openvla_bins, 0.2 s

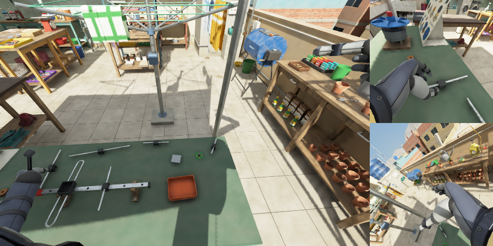R 286 -128 262, -32 -38 87, 95 -13 29, 96, tips 15 -12 123, 21 106 124, 4 106 125, -13 107 122, -28 104 102. L -697 234 717, -11 12 99, 99 -11 12, 21, tips 15 -21 125, 15 -72 125, 6 -43 74, -10 -40 66, -21 -39 59. Base. Camera 721, 0 -73 -69

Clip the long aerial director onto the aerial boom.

128 128 128 128 128 128 255 128 128 128 128 128 128 128 128 128 128 128 128 128 128 128 125 125 149 128 127 127 47 128 124 129 128 131 128 128 128 128 128 128 128 128 128 128 128 128 128
